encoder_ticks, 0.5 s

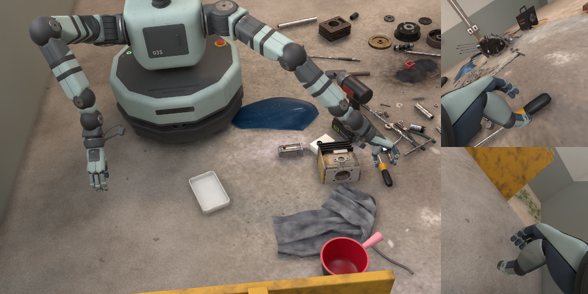R joints 130 24 18 111 18 23 -17, 552 -222 194, 9 0 -100, 100 0 9, 46, tips 13 10 104, 18 69 105, 3 69 105, -10 69 102. L joints 86 43 -11 45 9 -1 57, 475 716 58, 35 9 -93, 2 -100 -9, 45, tips 13 -10 105, 20 -68 105, 5 -68 105, -8 -34 56. Torso joints 15. Camera 1550 200 1323, -70 -3 -72, 5 99 -9
3526,2321,2251,3313,2257,2305,1851,46,13,10,104,18,69,105,3,69,105,-10,69,102,3027,2535,1928,2565,2146,2042,2692,45,13,-10,105,20,-68,105,5,-68,105,-8,-34,56,15

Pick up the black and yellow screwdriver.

3527,2322,2250,3314,2256,2305,1850,46,12,10,104,18,69,105,3,69,105,-10,70,102,2983,2541,1951,2531,2140,2047,2711,45,13,-10,105,20,-68,105,5,-68,105,-8,-33,56,15
